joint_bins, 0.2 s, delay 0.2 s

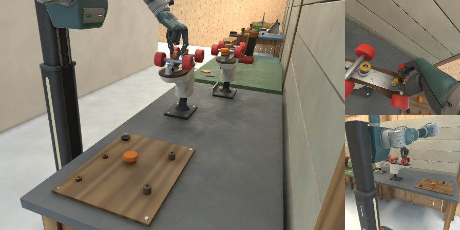R joints 103 29 -104 123 59 -87 108, 479 -2 1036, 0 1 -100, 98 -18 0, 15, tips 14 32 124, 25 61 125, 6 62 124, -10 42 56, -22 42 51. Torso joints 733. Base. Camera 814 -921 1199, -32 86 -40, 93 36 5

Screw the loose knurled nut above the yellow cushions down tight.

146 103 107 95 185 122 197 0 128 128 128 128 128 128 128 128 128 128 128 128 128 128 128 128 128 128 128
